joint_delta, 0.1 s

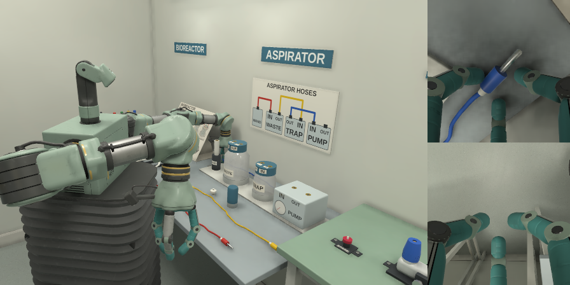R joints 137 63 -121 105 -129 133 76, 420 -449 252, 0 -26 -97, 0 97 -26, 25, tips 0 -20 147, 18 10 147, -18 10 147. L joints 80 67 -90 38 -114 94 56, 443 709 7, 3 4 -100, -40 92 2, 39, tips 0 28 147, 24 -13 146, -24 -14 147. Torso joints 256. Base. Camera 564 -1002 679, -11 94 -31, 99 12 2

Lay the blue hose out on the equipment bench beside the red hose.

R500498500499500500500501t500500500i500500500m500500500 L493498502498503490503499t500497500i500500501m502501500 B500500500
